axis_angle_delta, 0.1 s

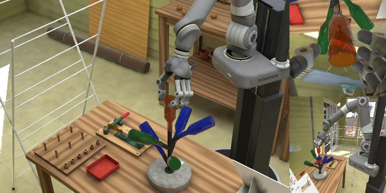R 541 232 435, 35 19 -92, -32 94 7, 64, tips 0 -42 176, 30 40 178, 0 45 178, -30 39 177. Base. Camera 1116 1429 1388, -30 -76 -58, -92 38 -3

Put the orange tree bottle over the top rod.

position: -0.1 -0.1 2.8; gripper: 8.1; thumb: 0.0 -1.1 0.0; index: 0.0 1.0 0.0; middle: 0.0 0.7 0.0; ring: 0.0 1.2 0.1
base: 0.0 0.0 0.0
